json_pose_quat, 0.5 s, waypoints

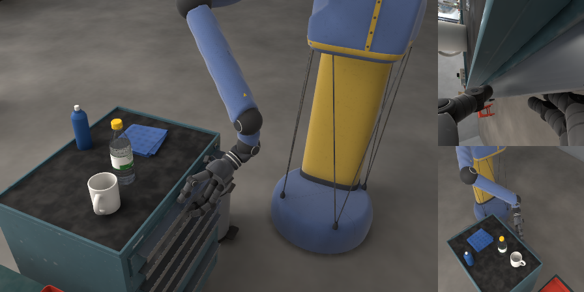R 953 -318 54, 77 -42 -47, -41 23 -88, 56, tips 0 -40 177, 15 39 178, -15 38 178. Camera 1746 126 922, -75 -33 -58, -41 91 2
{"arm": {"position": [0.953, -0.318, 0.054], "rotation": [0.262, -0.437, 0.739, -0.441], "gripper": 0.056, "thumb": [0.000, -0.040, 0.177], "index": [0.015, 0.039, 0.178], "middle": [-0.015, 0.038, 0.178]}}

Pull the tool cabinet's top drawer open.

{"arm": {"position": [0.953, -0.319, 0.053], "gripper": 0.041, "thumb": [0.000, -0.031, 0.177], "index": [0.015, 0.031, 0.178], "middle": [-0.015, 0.030, 0.178]}}
